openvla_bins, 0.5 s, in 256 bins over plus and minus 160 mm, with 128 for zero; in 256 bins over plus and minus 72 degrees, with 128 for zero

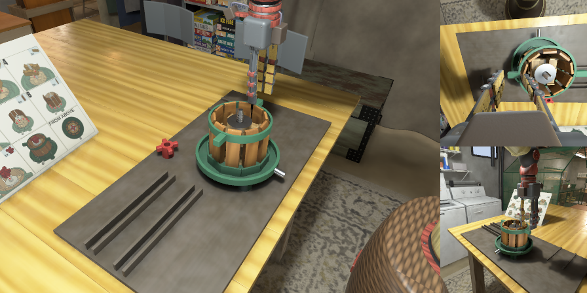R 92 -135 751, 2 74 67, -54 57 -62, 48. Camera 558, 2 -78 -63

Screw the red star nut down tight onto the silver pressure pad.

85 115 108 127 92 101 121
